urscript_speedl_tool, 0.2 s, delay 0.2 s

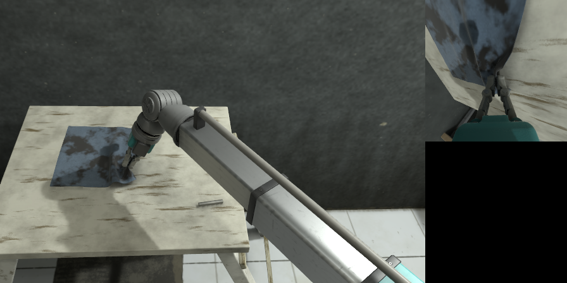R -156 774 759, -42 90 -3, 91 42 0, 2. Camera 1524, 4 67 74, 100 -6 0

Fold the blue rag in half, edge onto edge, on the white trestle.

speedl(in_tool([-0.008, -0.106, -0.031, 0.72, -0.05, -0.01]), a=5)
rq_move(255)
